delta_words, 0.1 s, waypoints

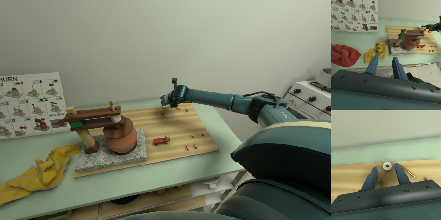R 11 437 624, -28 67 69, 93 1 37, 46. L -434 129 78, 4 71 70, 100 0 -5, 36. Base. Head -32 39. Camera 519, 0 63 78, 100 0 0

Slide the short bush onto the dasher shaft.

R left 4 down 15 away 12 ccw 1 L right 0 tipaway 0 B500500500 E503500
